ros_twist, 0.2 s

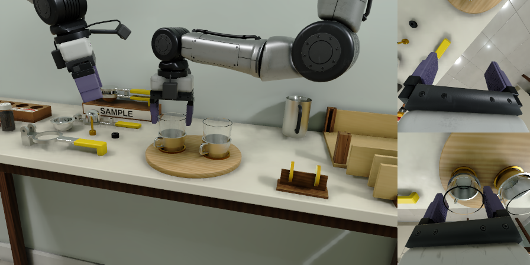R 134 114 93, 0 0 -100, 18 -98 0, 71. L 20 254 175, 13 -23 -97, -86 -51 0, 94. Base. Camera -586 -129 331, 91 22 -34, 25 -97 4

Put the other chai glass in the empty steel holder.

right_twist: {linear: {x: 0.000, y: 0.000, z: 0.000}, angular: {x: 0.00, y: 0.00, z: 0.00}}
right_gripper: {position: 0.088}
left_twist: {linear: {x: 0.000, y: 0.000, z: 0.000}, angular: {x: 0.00, y: 0.00, z: 0.00}}
left_gripper: {position: 0.094}
cmd_vel: {linear: {x: 0.000, y: 0.000}, angular: {z: 0.00}}
